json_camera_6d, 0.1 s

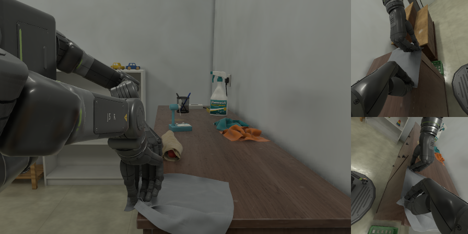R -87 174 622, -1 98 18, 23 -18 96, 0, tips 16 39 124, 22 54 126, 4 53 125, -12 48 121, -27 50 109. L -92 147 767, 3 98 21, -56 -16 81, 0, tips 9 -42 124, 18 -48 125, 3 -49 126, -12 -47 122, -28 -49 109. Base. Camera 1108, 1 -98 -18
{"right": {"position": [-0.087, 0.174, 0.622], "rotation": [-0.974, -0.053, 0.222, 0.227, -0.177, 0.958], "gripper": 0.000, "thumb": [0.016, 0.039, 0.124], "index": [0.022, 0.054, 0.126], "middle": [0.004, 0.053, 0.125], "ring": [-0.012, 0.048, 0.121], "little": [-0.027, 0.050, 0.109]}, "left": {"position": [-0.092, 0.147, 0.767], "rotation": [-0.828, 0.143, -0.543, -0.560, -0.155, 0.814], "gripper": 0.000, "thumb": [0.009, -0.042, 0.124], "index": [0.018, -0.048, 0.125], "middle": [0.003, -0.049, 0.126], "ring": [-0.012, -0.047, 0.122], "little": [-0.028, -0.049, 0.109]}, "base": [0.000, 0.000, 0.000]}

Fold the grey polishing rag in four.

{"right": {"position": [-0.087, 0.174, 0.622], "rotation": [-0.974, -0.054, 0.221, 0.227, -0.177, 0.958], "gripper": 0.000, "thumb": [0.017, 0.058, 0.117], "index": [0.020, 0.042, 0.121], "middle": [0.005, 0.049, 0.123], "ring": [-0.012, 0.048, 0.121], "little": [-0.028, 0.050, 0.109]}, "left": {"position": [-0.092, 0.147, 0.767], "rotation": [-0.828, 0.143, -0.543, -0.560, -0.156, 0.814], "gripper": 0.000, "thumb": [0.017, -0.062, 0.116], "index": [0.019, -0.036, 0.120], "middle": [0.004, -0.041, 0.123], "ring": [-0.012, -0.048, 0.122], "little": [-0.028, -0.050, 0.109]}, "base": [0.000, 0.000, 0.000]}
